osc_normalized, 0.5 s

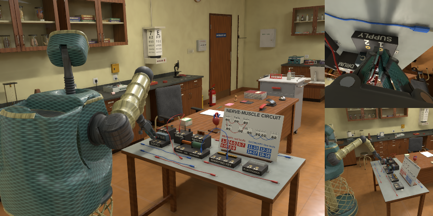R 930 72 80, 53 -27 -81, 44 90 -1, 11. Base. Camera -900 -942 817, 87 44 -24, 44 -90 -4

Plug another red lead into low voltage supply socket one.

[0.003, -0.002, -0.092, 0.000, 0.000, 0.000, 1.00, 0.000, 0.000, 0.000]
